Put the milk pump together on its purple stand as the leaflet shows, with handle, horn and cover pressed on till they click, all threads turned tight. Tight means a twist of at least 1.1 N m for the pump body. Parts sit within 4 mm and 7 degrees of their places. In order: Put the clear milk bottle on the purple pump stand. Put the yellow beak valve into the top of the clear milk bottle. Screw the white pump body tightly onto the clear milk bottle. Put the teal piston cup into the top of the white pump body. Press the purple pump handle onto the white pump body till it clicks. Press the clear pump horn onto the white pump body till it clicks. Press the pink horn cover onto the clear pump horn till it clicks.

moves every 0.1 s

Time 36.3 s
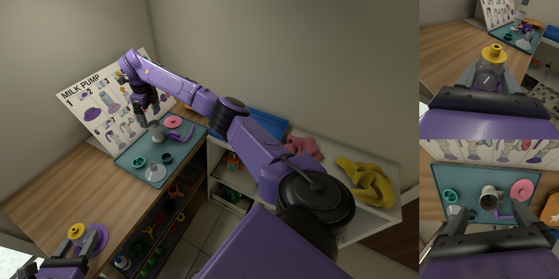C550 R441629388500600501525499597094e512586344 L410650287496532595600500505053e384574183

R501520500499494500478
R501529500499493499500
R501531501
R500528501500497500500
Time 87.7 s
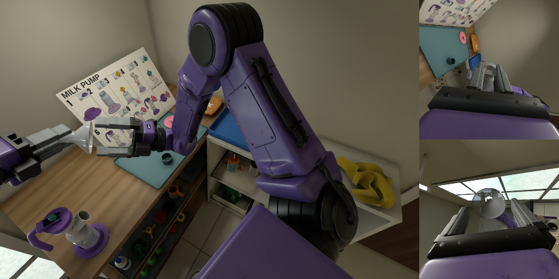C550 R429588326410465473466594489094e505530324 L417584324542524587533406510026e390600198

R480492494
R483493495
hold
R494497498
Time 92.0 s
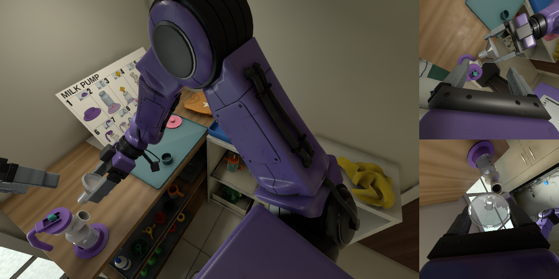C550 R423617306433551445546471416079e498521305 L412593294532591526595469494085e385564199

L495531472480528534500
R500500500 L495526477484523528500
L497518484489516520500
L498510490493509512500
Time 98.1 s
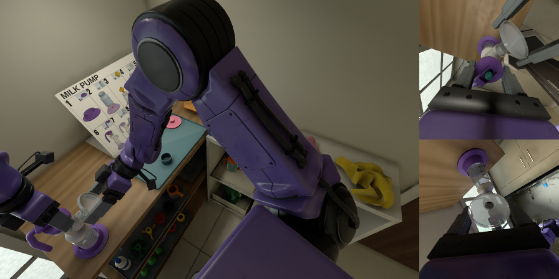C550 R421625295434551445547470417079e493524303 L410619285500600500595500469058e386562204

hold
R489508491 L501503500
hold
hold
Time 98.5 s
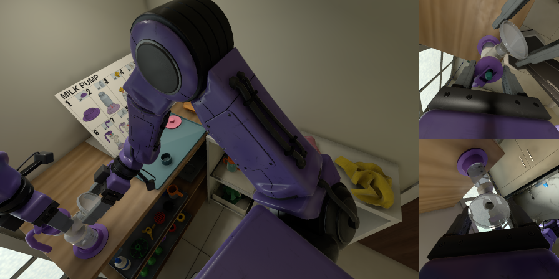C550 R421625295434551445546470417079e492524303 L409619285500600500595500470058e386562204

R490507492
R491507493
R493505495
R497503497
R499501500
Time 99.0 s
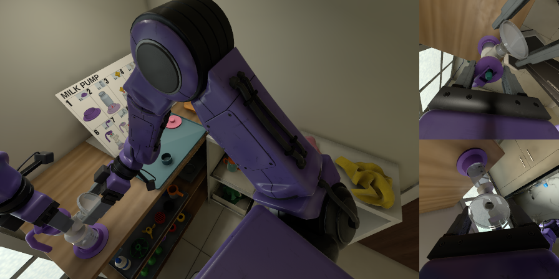C550 R421625295434551445546470417079e493524303 L410619285500600500595500469058e386562204

R502499501
R502498502 L501503501
R502498502500499500516
hold
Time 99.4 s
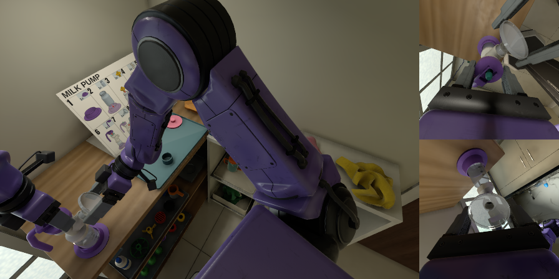C550 R422624295434551445546470417093e494524303 L411618285500600500595500469058e387561205

L501503501
hold
R501500501
R506494505
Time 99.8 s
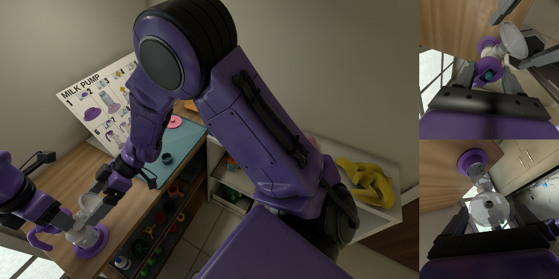C550 R422624295435551444547470417094e494523303 L411619285500600500595501468058e387561205

R514486511
R522476519
R527471524501500501500
R529471532508498509500
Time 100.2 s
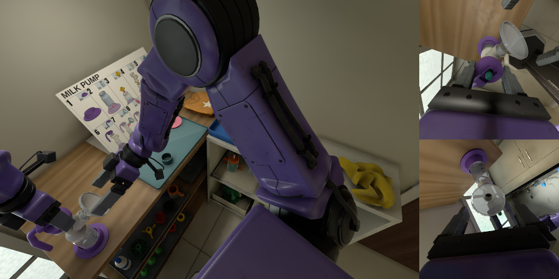C550 R429617301434551445547470417094e499519303 L411619285500600500595501468058e387561205

R528477540516497518500
R525487549528496526500
R522498557537496530500e541502541
R519508562544496528500e537507540 Le499505499
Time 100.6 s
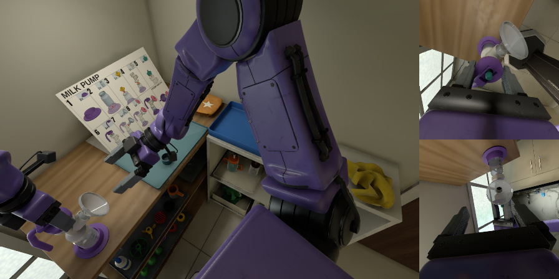C550 R436613315423546455553507416094e511516311 L411619285500600500595501468058e387562205

R516516565549497524500
R515521567553498518500
R515524568555499512496
R515526569556498506500
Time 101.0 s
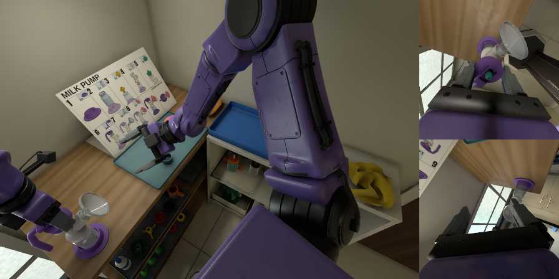C550 R440619335414546478548559435090e519520321 L411619285500600500595500468058e387562205

R516527570557498501494
R516527570557496496500
R517527570556496491500
R518526570555494485500
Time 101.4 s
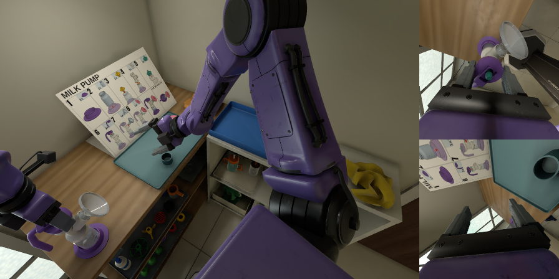C550 R445627356415553505551583480085e518523325 L411619285500600500595501468058e387562205

R519526569553493480500
R519524570551491474500
R519523570549490470500
R519522571546488467500
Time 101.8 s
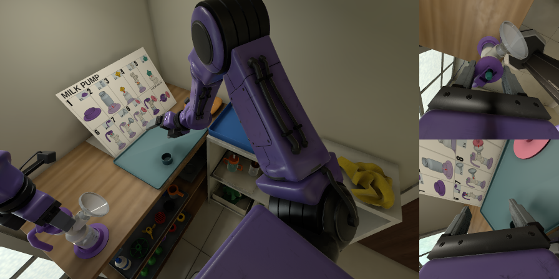C550 R451635377428564529570566527085e507527322 L411619285500600500595501468058e387562205

R519521572543488465500
R518519573538487464500
R517516571534488465500
R513513561527490470500
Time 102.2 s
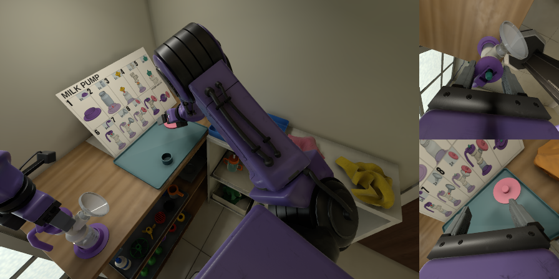C550 R456640397445570546580527554085e493537319 L411619285500600501595500468058e387562205

R509509548520493477500
R504505530512496485500
R501502516
hold
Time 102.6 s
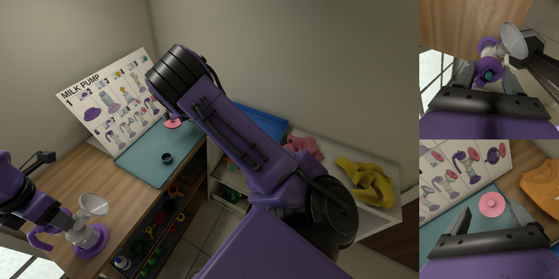C550 R458643409456571555579501561085e488545319 L411619285500600500595500468058e387562205

hold
hold
hold
hold
R496511507500500500470
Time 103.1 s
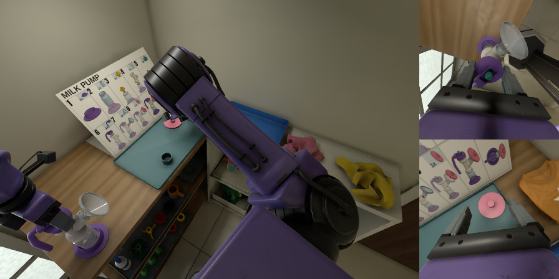C550 R458643409457571556579500561085e487545319 L411619285500600501595500468058e387562205

R492521513501500500460
R489531518501500501460e501531518
R487533520501500501489e503534520 L500503500
R488530518e505531519
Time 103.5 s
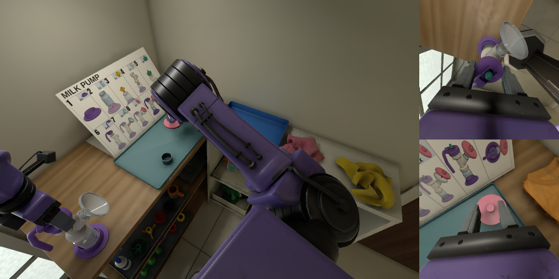C550 R455651414456570556579500561041e488552323 L411619285500600500595500468058e387562205

R490524515e505526515
R493515510e503518509
R496508506e501510504
hold
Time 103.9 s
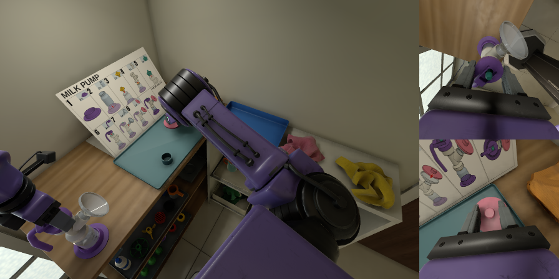C550 R453656417456570556579500561041e489559327 L411619285500600501595500468058e387562205

R499501501500500500468
hold
hold
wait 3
R499489499
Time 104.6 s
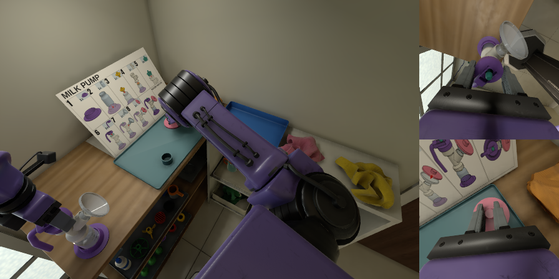C550 R453656418456570556579500561022e489560327 L411619285500600501595500468058e387563205

R499477497498501501500
R497463491491506508500
R495457482482512517500
R493456472472518525500
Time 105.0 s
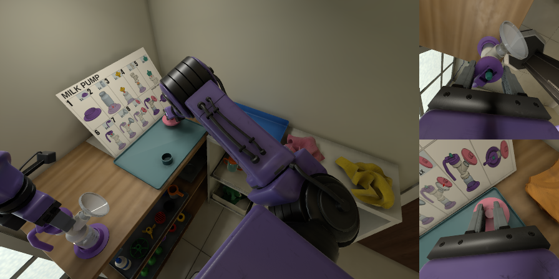C550 R452650416456571555581505559022e492551327 L411619285500600501595500468058e387563205

R491459465466522529500
R490464459462524529500
R490469455460525528500
R491475453458526526500
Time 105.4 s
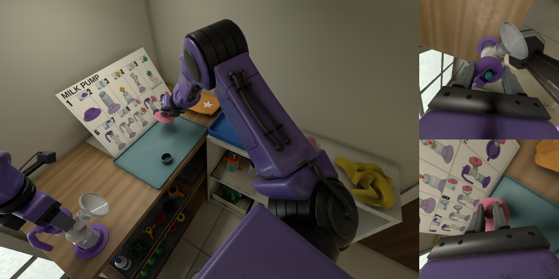C550 R450636405445573539583548527022e503537328 L411619285500600501595501468058e387563205

R492479453456527524500
R493482453455527521500
R493484453454527520500
R493486453454527517500
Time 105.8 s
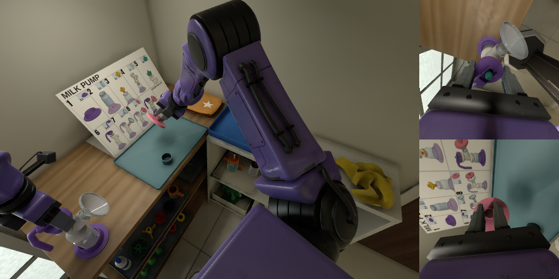C550 R448630390436574523570568478022e505530324 L411619285500600501595500468058e387563205

R493487453453527515500
R494488453452526513500
R494490453451525512500
R495490453450525510500
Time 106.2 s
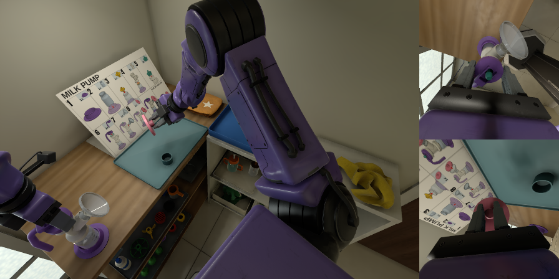C550 R446626376430571506548553430022e505526320 L411619285500600501595500468058e387563205

R495491453450525508500
R495491454449524506500
R494491454449523505500
R494492455448523504500
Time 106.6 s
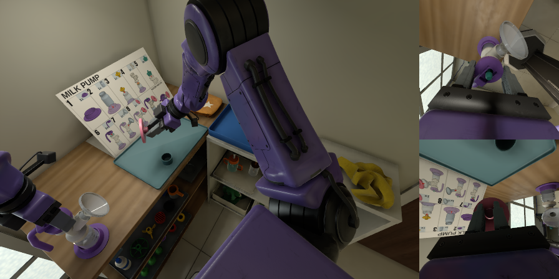C550 R445624362424564489523512403022e505524318 L411619285500600501595500468058e387563205

R495492456448522503500
R495492456448521500500
R496492456448519498500e503500501
R495493457448517497500
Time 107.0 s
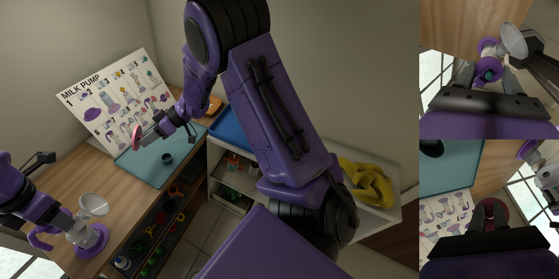C550 R444621349420554475501459409022e505523317 L411619285500600501595500468058e387563205

R496494458447516496500
R496494459447516495500
R496494460447515494500
R497494460447513493500
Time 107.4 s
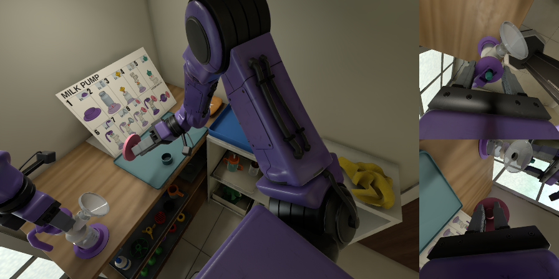C550 R443619338417543464486422439022e506524318 L411619285500600501595500468058e387562205

R497495460446511492500
R497495461446510491500
R497496463446510491500
R497496463446508490500
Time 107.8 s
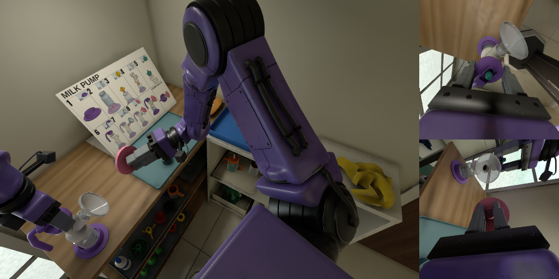C550 R442618324415526454472404498022e504527320 L411619285500600501595500468058e387562205

R497496464446506489500
R498497464446504489500
R498497465446503489500
R498498466446501489500
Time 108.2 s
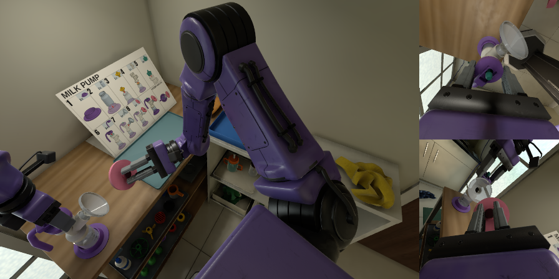C550 R442617315414511450463419545022e502531323 L411619285500600501595500468058e387562205

R498498466446500488500
R498498467446498488500
R499498467446497488500
R499498468447496489500
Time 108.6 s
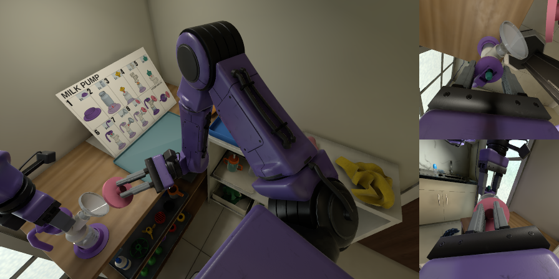C550 R441616304415493449455461580022e500538326 L411619285500600501595500468058e387562205

R499498468450496490500
R499498473458496492500
R499498479467497494500
R499499487479498496500
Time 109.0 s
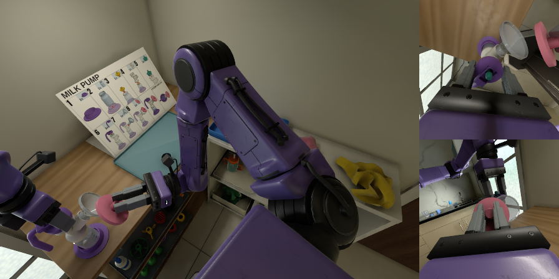C550 R441615294415476453449513585022e497545329 L411619285500600501595500468058e387562205

hold
R500500498496499499500
hold
R500500500
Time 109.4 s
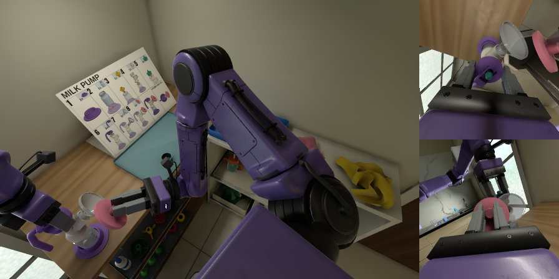C550 R441615293415474455449522583022e497547330 L411619285500600501595500468058e387562205

hold
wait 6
R491499509
R483499518501500499500
R475498527
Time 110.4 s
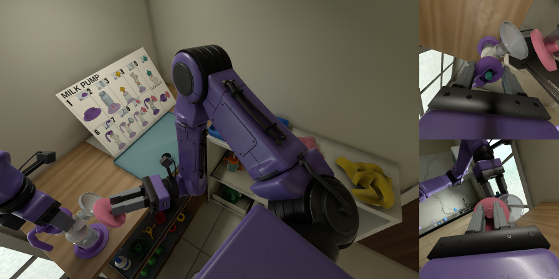C550 R439615294415474454449522583022e496547329 L411619285500600501595500468058e387562205

R471498529501500498500
R473500522
R477503511
R482507502500500499500
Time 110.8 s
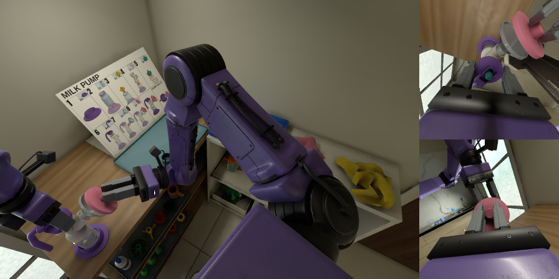C550 R431615302415475454449522583022e493546326 L411619285500600501595500468058e387562205

R486508496
R491506496
hold
hold
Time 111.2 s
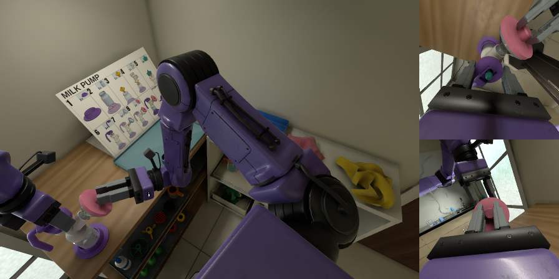C550 R428617300415476454449522583022e491548324 L411619285500600501595500468058e387562205

hold
hold
R497502498
R495503496
R493505495
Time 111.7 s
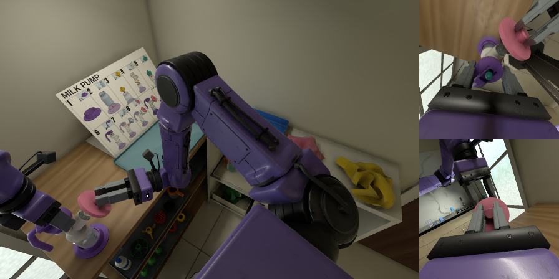C550 R427617300415476454449522583022e490548324 L411619285500600501595500468058e387562205

R493506495
R491507493
R490508492
R490508491
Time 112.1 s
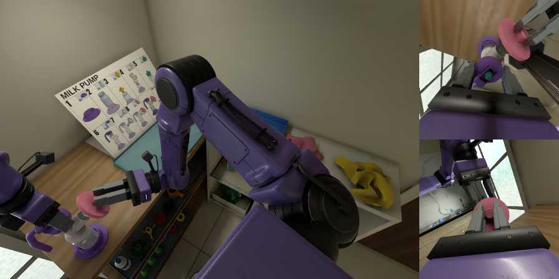C550 R426618300415474454449522583022e488550324 L410619285499600500595501469058e386563204

hold
R491507492
hold
hold
R495504495
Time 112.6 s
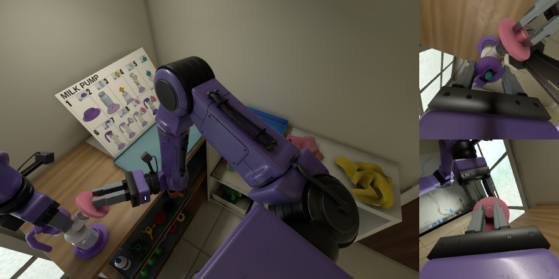C550 R425618299415474454449522583022e488550324 L410619285499600500595501469058e386563204

R498502498
R501500500
R503499501
R503498502
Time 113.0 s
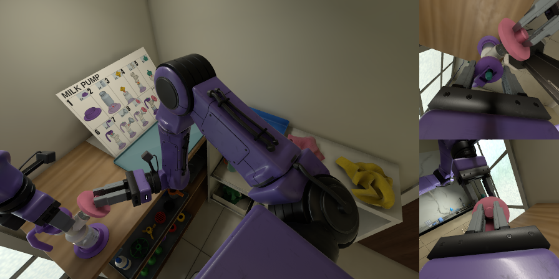C550 R427618299415476454449522583022e490549324 L411619285500600500595500468058e387562205

R503498502500499500518 L501503500500501499517
hold
R502499502500500500500 L501502501
L500500501
